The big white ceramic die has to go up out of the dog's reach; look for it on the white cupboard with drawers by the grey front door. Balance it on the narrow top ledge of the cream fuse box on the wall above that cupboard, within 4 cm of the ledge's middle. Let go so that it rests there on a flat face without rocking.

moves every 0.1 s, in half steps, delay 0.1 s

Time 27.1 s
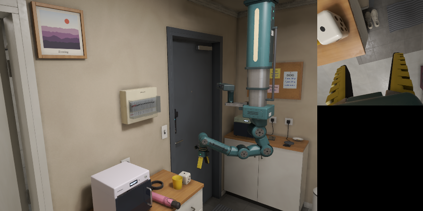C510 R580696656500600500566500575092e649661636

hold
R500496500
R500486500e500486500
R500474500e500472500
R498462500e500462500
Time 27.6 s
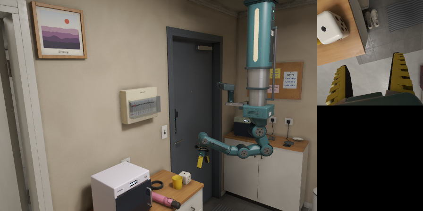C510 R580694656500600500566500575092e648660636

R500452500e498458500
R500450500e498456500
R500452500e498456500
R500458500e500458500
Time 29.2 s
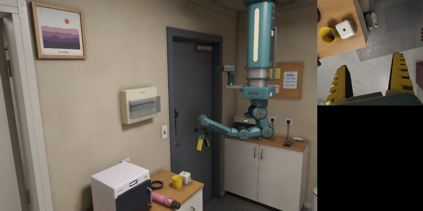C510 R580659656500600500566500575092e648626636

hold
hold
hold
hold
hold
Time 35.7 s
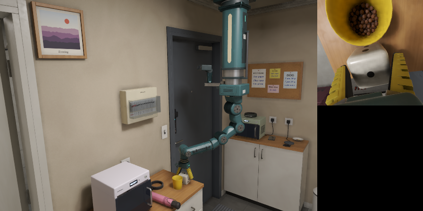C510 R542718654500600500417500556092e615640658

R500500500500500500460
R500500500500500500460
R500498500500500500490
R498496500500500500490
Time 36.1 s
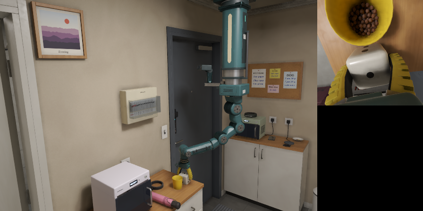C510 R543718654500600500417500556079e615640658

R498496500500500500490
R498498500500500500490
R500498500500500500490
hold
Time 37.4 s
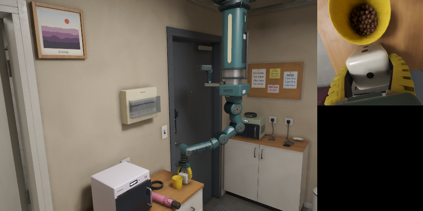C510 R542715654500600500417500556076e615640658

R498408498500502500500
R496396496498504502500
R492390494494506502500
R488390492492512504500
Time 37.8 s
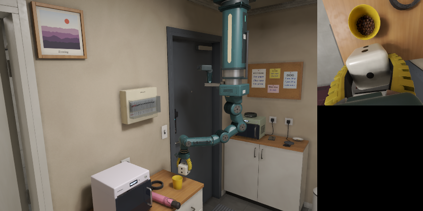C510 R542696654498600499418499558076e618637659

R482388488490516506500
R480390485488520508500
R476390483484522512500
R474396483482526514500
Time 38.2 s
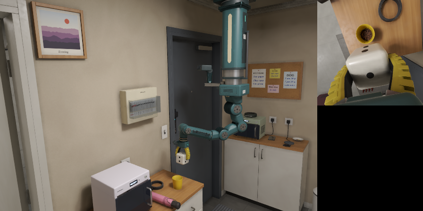C510 R538673651492599492426499568076e617632659

R476404483482528516500
R478408485484528518500
R478412487487528520500
R478412485487528522500
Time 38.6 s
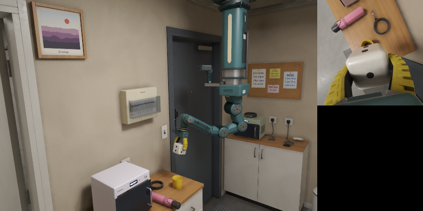C510 R533652648476596483442500581076e616627659

R478412485487528522500
R478414487489528522500
R478414487489530522500
R478412487491530522500
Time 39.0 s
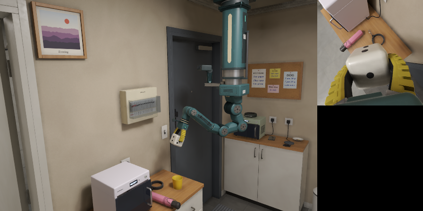C510 R529634645458589482460500592076e616624658

R478412487493528524500
R478414487495528524500
R480414487495528524500
R478412487497528526500
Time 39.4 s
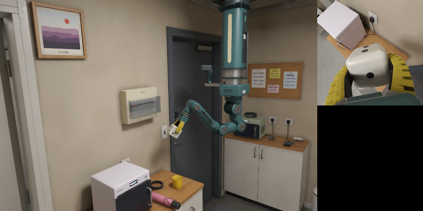C510 R524616642440579489481500598076e614621655

R480412487499528526500
R480412487499528526500
R480414489499528526500
R478414489501528526500
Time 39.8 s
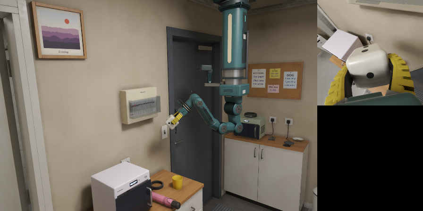C510 R520597639425566502502500600075e610617649

R478412487503530524500
R480412487505530524500
R480412489507528526500
R480414489509528526500
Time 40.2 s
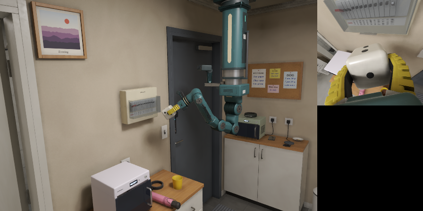C510 R515579636417552521524500597075e604609640

R480412487509528526500
R480410487509528524500
R480408489511526524500
R478400487513526524500e457450455
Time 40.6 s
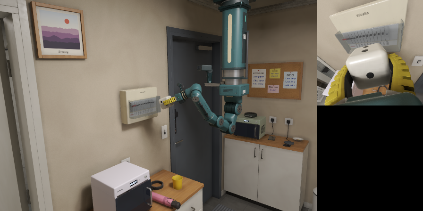C510 R511560634416536541544500590075e599600632

R478396485513524522500
R472392489510522518500
R466396497508518514500
R450402511506512512500
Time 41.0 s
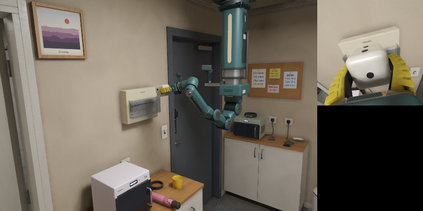C510 R505538631422520559560499580075e590585624

R439416528506508510500
R431442544504504506500
R431464550
R445482543
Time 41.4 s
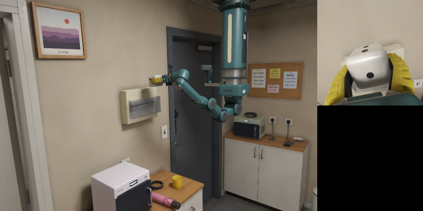C510 R492523637425514565565500576075e583566625

R463492531
R480498515
hold
R500500500500500500500
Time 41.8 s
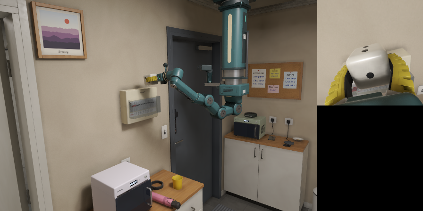C510 R485521643424514564565500576075e580561630

hold
R496500502
R484500512502500502500
R467502527504500504500
R445504543506500508500
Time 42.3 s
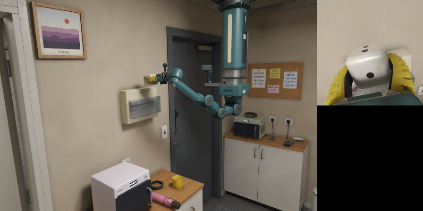C510 R484522644424513564565500576075e579561630

R429506554510500512500
R426510558510500512500
R431512554508498510500
R451516537
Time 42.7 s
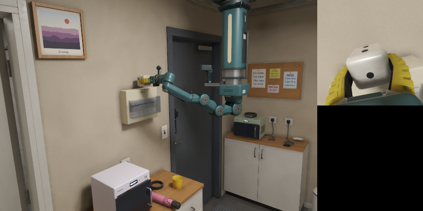C510 R471524654425505565566500576075e573560636

R473520521
R488520508
R496516504
R500508500
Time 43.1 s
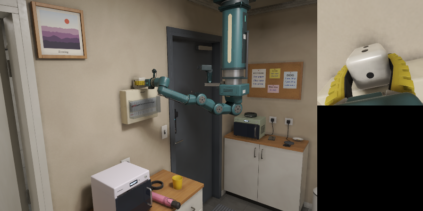C510 R463528660424502565565500576075e570560640

R500502500
hold
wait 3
R500502500
R500504500
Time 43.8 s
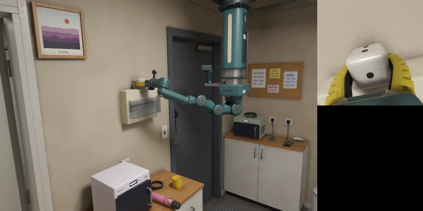C510 R463529660424502565565500576075e570562640

hold
hold
R498504500500500500510
hold
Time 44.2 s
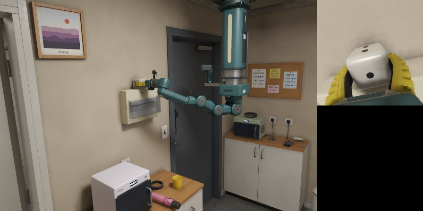C510 R463529660424501565565500576076e570563640

hold
hold
R502498500
R512498492e498514490
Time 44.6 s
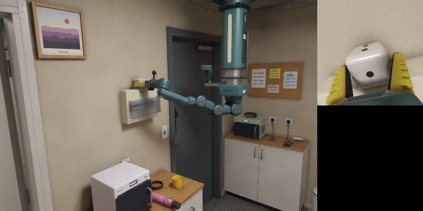C510 R463529660424501565565500576092e569563640

R522498481
R529502471
R539498467
R551500457
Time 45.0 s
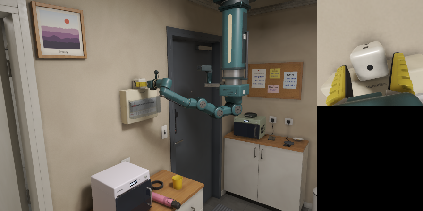C510 R468529655423501564564500577092e570568638

R561500448500502500500
R561500448
R553498455
R539498467
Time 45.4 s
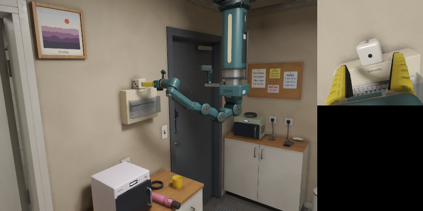C510 R480529645424501564564500576092e574576631

R527498479
R514500490
hold
hold
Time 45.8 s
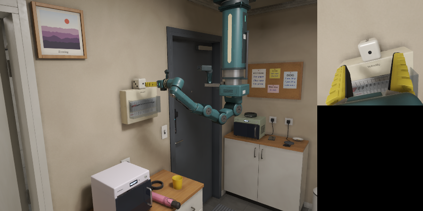C510 R485529641424501565565500576092e577578628

hold
hold
hold
hold
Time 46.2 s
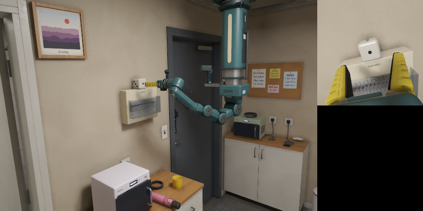C510 R485529641424501565565500576092e577578628

hold
hold
hold
hold
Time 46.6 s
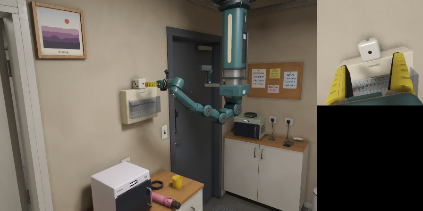C510 R485529641424501565565500576092e577578628

done
